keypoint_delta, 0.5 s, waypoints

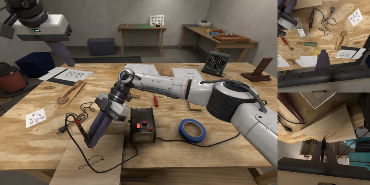R -170 382 201, -51 64 -57, 75 0 -67, 18. L -264 183 409, -1 90 43, -100 0 -2, 0. Base. Head 0 39. Camera 471, 0 63 78, 100 0 0

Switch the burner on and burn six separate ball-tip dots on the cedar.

R493499500514500488487500512 L500500500495500500504500500 B500500500 E500500
